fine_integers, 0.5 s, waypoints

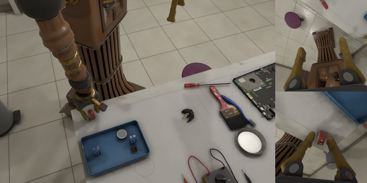R 244 -413 39, 0 0 -100, -43 -90 0, 38. L 430 -22 324, 0 0 -100, 0 -100 0, 100. Camera 595 -742 792, -24 54 -81, 91 42 1
24418,-41287,3913,-30626,6865,2,3764,43006,-2230,32354,-31389,-13,2,10000

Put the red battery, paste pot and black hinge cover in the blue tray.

24414,-41317,3937,-30633,6872,-7,1073,42982,-2228,32353,-31394,-13,-13,10000
